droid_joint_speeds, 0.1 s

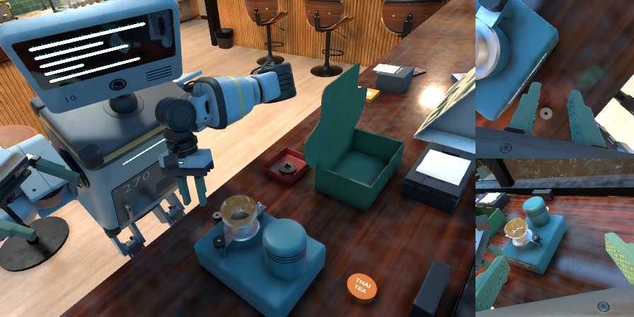R joints 74 82 14 138 -73 77 34, 344 -283 322, 77 49 -42, 51 -86 -7, 110. L joints 133 14 -79 113 -81 89 35, 373 -38 144, 20 -17 -96, -90 -41 -11, 32. Torso joints 427. Base. Camera 846 -325 650, -58 55 -60, 74 66 -12

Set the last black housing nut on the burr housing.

[-0.01, -0.03, 0.03, 0.00, -0.01, 0.03, 0.00, 0.00, -0.13, 0.13, -0.19, 0.34, 0.14, 0.11, 0.41, 0.71, 0.000, 0.000, 0.000, 0.00]
